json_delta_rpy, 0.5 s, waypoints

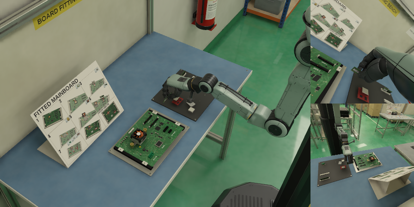R 594 -212 96, 31 -14 -94, 83 -44 34, 0, tips 19 48 148, 30 64 150, 8 65 150, -13 51 67. Camera 454 1085 1387, 11 -69 -72, -99 -16 1

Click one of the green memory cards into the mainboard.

{"arm": {"position": {"x": 41.9, "y": 96.4, "z": -7.6}, "rotation": {"roll": 5.3, "pitch": 10.9, "yaw": 0.9}, "thumb": {"thumb_x": 2.2, "thumb_y": 18.1, "thumb_z": -7.1}, "index": {"index_x": -2.0, "index_y": -9.8, "index_z": -3.9}, "middle": {"middle_x": -0.6, "middle_y": -9.6, "middle_z": -4.8}, "ring": {"ring_x": 0.0, "ring_y": 0.0, "ring_z": -0.1}}}
